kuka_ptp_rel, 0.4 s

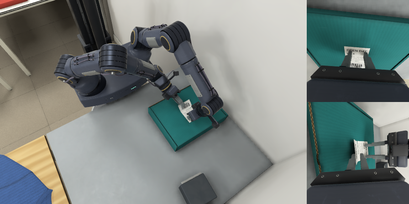R joints -43 68 18 103 57 -53 -125, 420 223 90, 72 33 -61, 64 1 76, 13. L joints -16 55 -34 77 6 70 -8, 500 237 79, -31 0 -95, 1 -100 0, 36. Torso joints 475. Base. Camera 781 -181 985, -43 27 -86, 52 85 0

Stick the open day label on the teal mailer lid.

R: PTP_REL {A1 -0.59, A2 -1.65, A3 0.51, A4 1.95, A5 1.03, A6 -0.70, A7 0.28}
